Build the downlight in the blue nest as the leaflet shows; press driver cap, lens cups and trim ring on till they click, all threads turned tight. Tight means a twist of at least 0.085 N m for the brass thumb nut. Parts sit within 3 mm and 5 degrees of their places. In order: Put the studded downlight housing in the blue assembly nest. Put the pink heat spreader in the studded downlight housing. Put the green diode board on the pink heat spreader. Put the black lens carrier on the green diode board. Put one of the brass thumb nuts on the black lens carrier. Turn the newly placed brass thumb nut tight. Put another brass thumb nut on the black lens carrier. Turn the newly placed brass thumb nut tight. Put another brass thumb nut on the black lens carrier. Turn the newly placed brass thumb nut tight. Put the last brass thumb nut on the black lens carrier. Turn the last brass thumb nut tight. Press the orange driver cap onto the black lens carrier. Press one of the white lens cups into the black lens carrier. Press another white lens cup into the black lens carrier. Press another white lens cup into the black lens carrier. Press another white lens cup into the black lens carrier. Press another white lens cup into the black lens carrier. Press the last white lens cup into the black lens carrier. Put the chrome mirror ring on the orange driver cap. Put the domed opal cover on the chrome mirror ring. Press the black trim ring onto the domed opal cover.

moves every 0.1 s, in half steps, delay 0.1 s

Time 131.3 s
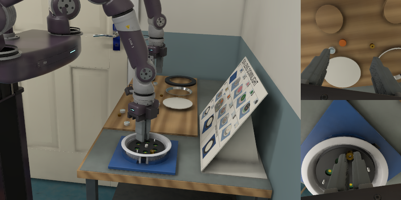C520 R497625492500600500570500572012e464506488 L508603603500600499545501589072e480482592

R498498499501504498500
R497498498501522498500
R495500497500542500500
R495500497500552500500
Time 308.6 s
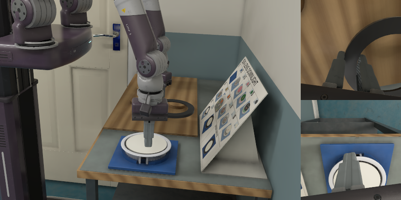C520 R501611457499600500400499495000e469494476 L510619552500600501579501439024e483499567

L478498385497556501500
L479498386497554501500
L478500385498556499500
L478500385498556499500
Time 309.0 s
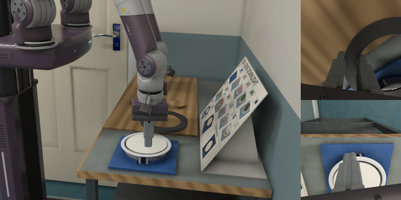C520 R501611457499600500400499495000e469494476 L505619527500600502547502412024e476504553

L479498386496556500500
L482500397496550500500
L485504415497540501500
L490506444497528501500
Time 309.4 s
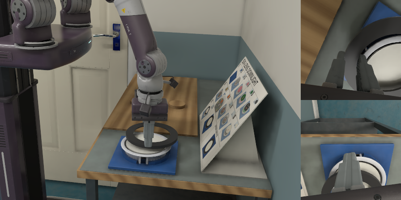C520 R501611457499600500400499495000e469494477 L501620505500600502513502401024e471513543

L495504471498516499500
L497502489
hold
hold
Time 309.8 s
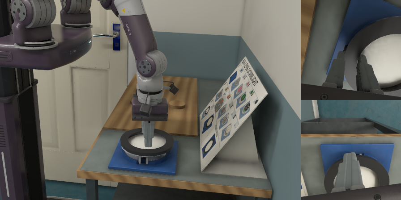C520 R501611457499600501400499495000e469494477 L501621501500600501506501400024e470516541

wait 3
R500496504 L500496504
hold
L498498503
hold
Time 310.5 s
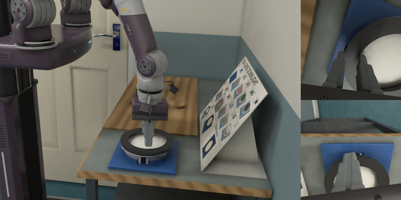C520 R501610458499600500400499495000e469494477 L501621501500600501506501400024e470515541

hold
L497500505
L496500507
L494500506
L495502504
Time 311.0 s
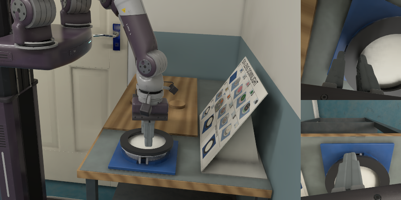C520 R501610458499600501400499495000e469494477 L500621502500600501506501400024e470515541

hold
hold
hold
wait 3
L499500502
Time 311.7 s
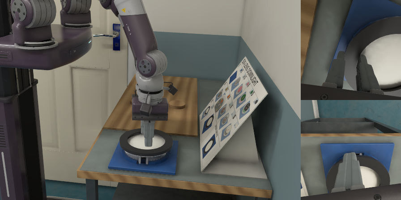C520 R501610458499600501400499495000e469494477 L500622502500600501506501400024e470515541

L499502502
L499504502
L499506502
L498508503
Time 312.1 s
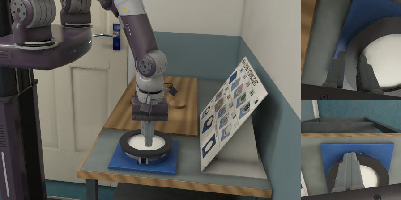C520 R501610458499600501400499495000e469494477 L500623502500600501506501400024e470517541

L499498502
L498496503
hold
hold
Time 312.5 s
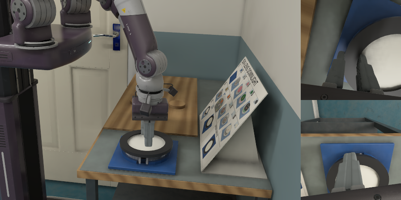C520 R501610458499600501400499495000e469494477 L500623502500600501506501400024e470516541

hold
hold
R498506511 L499498502498500499510
R498516518 L499498502498500499505
R497524527 L499494502
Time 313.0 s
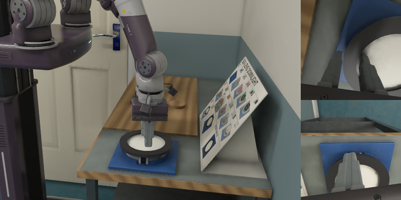C520 R501612459499600501400499495000e469495477 L500623502500600500506500400029e470516541

R496530533 L502490501
R495532530 L502488501
R497528524 L500490500500500500471
R496518514 L500494500
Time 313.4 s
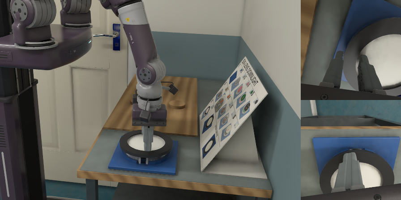C520 R501619465499600500400499495000e472500480 L501621501500600500506500400000e470515541

R496510507
R499504502
L499500502
R499502502 L499504502
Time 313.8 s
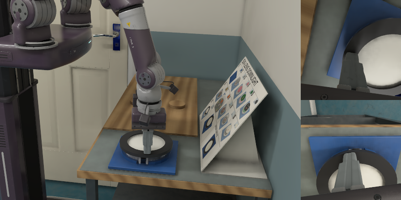C520 R501621466499600501400499495000e473501480 L501621501500600501506500400000e470515541

R498504503 L498506503
R499506502 L496506502
R499506502 L497506501
R499508502 L499508502
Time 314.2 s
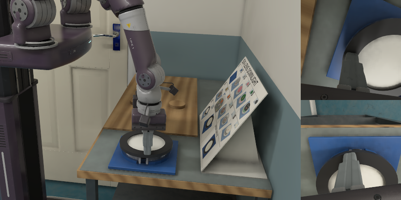C520 R501622466499600500400499495000e473502480 L501622501501600500506500400000e470516541

R499510502 L499510502
hold
hold
R499504502 L499504502
R497498501 L498496503
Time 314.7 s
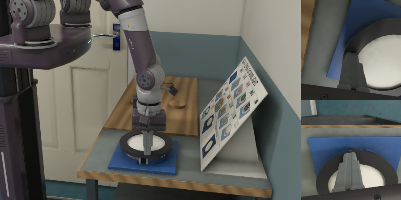C520 R501622466499600500400499495000e473502479 L501622501500600500506500400000e470517541

R493482493 L492480514
R488462481500500500540 L485460528500500500540
R479440466500500500540 L473440547500500500540
R471428451500500500540 L465428563500500500540
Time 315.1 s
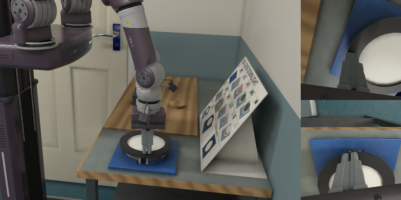C520 R499617462499600501400499495034e469496478 L499617505500600500506500400018e469506544

R467424444500500500540 L463424571500500500540
R469428443499500502536 L464430569502500501540
R476444455 L471446555503500502521
R485464472 L481464538
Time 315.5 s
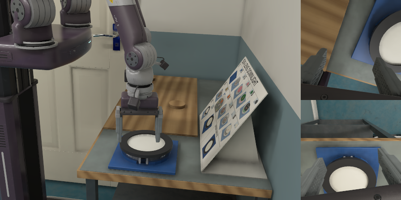C520 R493601450499600501400500495094e461486473 L491602519501600500506499400094e464487553

R493482484 L490482520
R498492496
hold
hold
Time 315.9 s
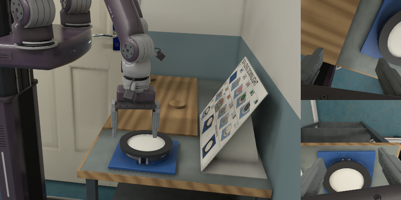C520 R492598447499600501400499495094e460484473 L490599522500600501506501400094e463485554

hold
hold
hold
hold
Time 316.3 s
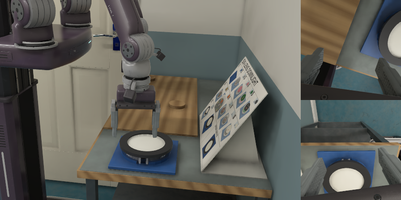C520 R492598448499600500400499495094e460484473 L490599522500600501506501400094e463485554

hold
hold
hold
hold
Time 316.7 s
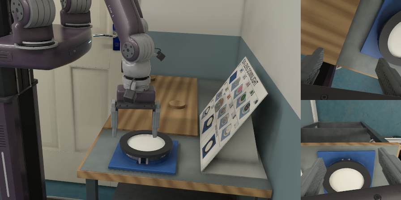C520 R492598448499600500400499495094e460484473 L490599522500600501506501400094e463485554

done
